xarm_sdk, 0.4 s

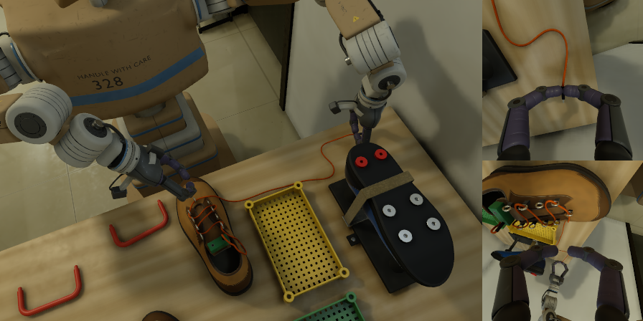R 469 29 147, 20 55 -81, -97 -3 -26, 13, tips 0 -15 130, 0 15 131. L 476 451 39, 0 -1 -100, -94 33 0, 0, tips 0 9 129, 0 -8 130. Base. Camera 803 29 794, -45 15 -88, 42 91 -5
right.set_servo_cartesian([469.3, 29.3, 146.9, -162.6, 31.6, -78.6])
right.set_gripper_position(85)
right.move_thumb(0.0, -14.5, 130.3)
right.move_index(0.0, 14.6, 131.1)
left.set_servo_cartesian([475.9, 451.5, 39.0, -179.9, -0.3, -109.2])
left.set_gripper_position(0)
left.move_thumb(0.0, 8.7, 129.5)
left.move_index(0.0, -7.8, 130.1)
base.move(0.0, 0.0, 0.0)

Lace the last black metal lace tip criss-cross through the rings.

right.set_servo_cartesian([469.2, 29.4, 146.9, -162.6, 31.6, -78.7])
right.set_gripper_position(87)
right.move_index(0.0, 14.8, 131.1)
left.set_servo_cartesian([473.4, 448.8, 43.9, -180.1, -0.4, -109.2])
left.move_thumb(0.0, 6.1, 128.6)
left.move_index(0.0, -3.6, 127.9)
